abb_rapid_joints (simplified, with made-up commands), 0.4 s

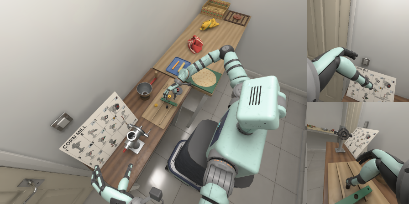R joints 82 76 -100 111 -7 25 108, 428 -132 124, -24 57 -79, 68 67 28, 58, tips 13 4 105, 18 75 106, 3 74 105. L joints -13 87 72 114 116 -81 99, 370 418 515, 61 -61 -50, -77 -60 -22, 81, tips 13 10 103, 18 -89 104, 3 -89 105. Torso joints 294. Base. Camera 244 391 982, 27 -43 -86, -85 -53 0
T_ROB_R: MoveAbsJ [81.5,76.1,-99.6,110.6,-7.1,24.8,108.2], v10, fine, tool0;
T_ROB_R: g_MoveTo 57.9;
T_ROB_R: Set_thumb [12.9,4.2,104.5];
T_ROB_R: Set_index [17.7,74.9,105.5];
T_ROB_R: Set_middle [3.2,74.5,105.1];
T_ROB_L: MoveAbsJ [-13.3,87.3,71.9,113.8,116.3,-80.7,99.5], v10, fine, tool0;
T_ROB_L: g_MoveTo 80.6;
T_ROB_L: Set_thumb [12.7,10.3,103.3];
T_ROB_L: Set_index [17.8,-89.0,104.3];
T_ROB_L: Set_middle [3.4,-89.5,105.3];
Set_torso [294.2];
Set_base [0.0,0.0,0.0];

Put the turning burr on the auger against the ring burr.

T_ROB_R: MoveAbsJ [93.8,81.7,-113.7,103.9,-33.3,39.2,98.3], v300, fine, tool0;
T_ROB_R: g_MoveTo 58.2;
T_ROB_R: Set_thumb [12.9,4.1,104.5];
T_ROB_R: Set_index [17.6,75.3,105.5];
T_ROB_R: Set_middle [2.9,75.2,105.1];
